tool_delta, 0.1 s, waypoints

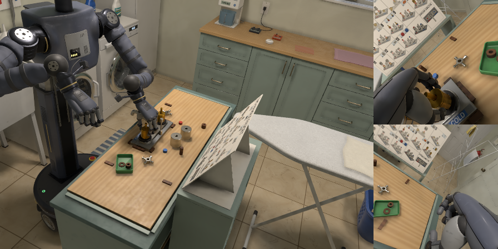R -262 651 848, 0 100 0, 88 0 -48, 21, tips 16 22 107, 17 71 108, 6 44 74, -10 40 66, -22 38 59. L -84 839 1092, -1 100 -1, -83 0 55, 37, tips 15 -21 125, 24 -72 126, 7 -72 126, -10 -40 66, -21 -39 60. Base. Camera 1774, 7 58 81, 99 -12 0

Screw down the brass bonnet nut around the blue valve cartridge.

R502500500500500500499i500500500m500500500r500500500l501500499 L499500501500499500485t501496499i500503500m500502500r500500500l500500500 B500500500
